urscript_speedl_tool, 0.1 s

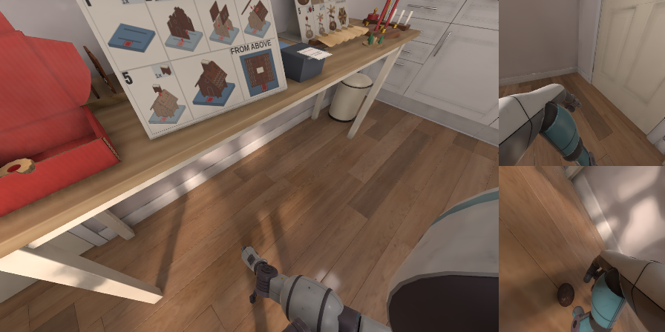R 35 1004 260, 30 90 30, -71 0 70, 36, tips 23 19 140, 23 96 142, 9 55 93. L -521 559 -144, -21 84 50, 88 -5 47, 119, tips 21 14 152, 30 -130 154, 6 -130 154. Base. Camera 1058, 0 76 66, 100 0 0

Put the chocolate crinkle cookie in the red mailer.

speedl(in_tool([0.000, 0.000, 0.000, 0.00, 0.00, 0.00]), a=5) # right
rq_move(179) # right
set_thumb([0.000, 0.000, 0.000]) # right
set_index([0.000, 0.000, 0.000]) # right
set_middle([0.000, 0.000, 0.000]) # right
speedl(in_tool([0.000, 0.000, 0.000, 0.00, 0.00, 0.00]), a=5) # left
rq_move(0) # left
set_thumb([0.000, 0.000, 0.000]) # left
set_index([0.000, 0.000, 0.000]) # left
set_middle([0.000, 0.000, 0.000]) # left
set_base([0.000, 0.000, 0.00])
